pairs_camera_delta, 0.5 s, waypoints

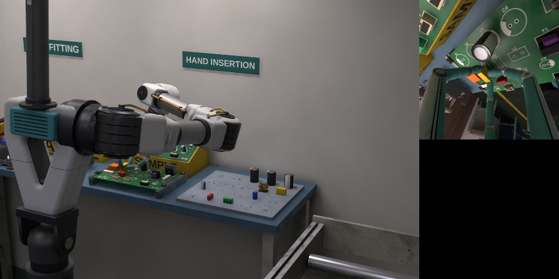R -283 93 2206, -47 81 35, -9 35 -93, 18, tips 0 -22 199, 3 1 194, -17 13 199. Base. Camera 1604, 0 -95 -30

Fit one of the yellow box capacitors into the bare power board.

position x=+0 y=+10 z=+3 grip=-15 thumb thumb_x=+0 thumb_y=+13 thumb_z=-4 index index_x=+0 index_y=+0 index_z=+0 middle middle_x=+12 middle_y=-18 middle_z=-6
